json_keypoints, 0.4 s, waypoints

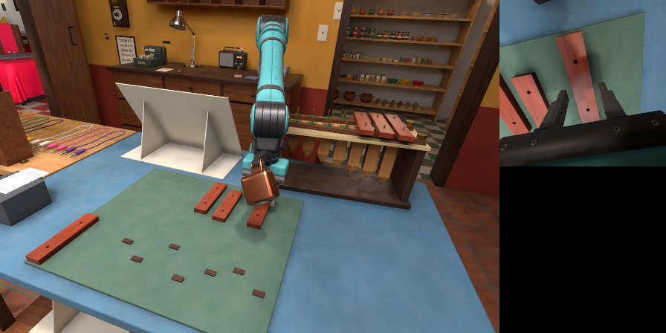R 732 -19 824, 0 0 -100, 27 96 0, 48. Base. Camera 1351 -55 1248, -88 -1 -47, -3 100 4
{"arm": {"points": [731.8, -18.8, 943.8, 722.9, -51.7, 823.8, 741.6, 14.1, 823.8]}, "base": [0.0, 0.0, 0.000]}

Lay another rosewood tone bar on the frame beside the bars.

{"arm": {"points": [732.1, -19.2, 922.8, 723.2, -52.1, 802.8, 741.8, 13.7, 802.9]}}
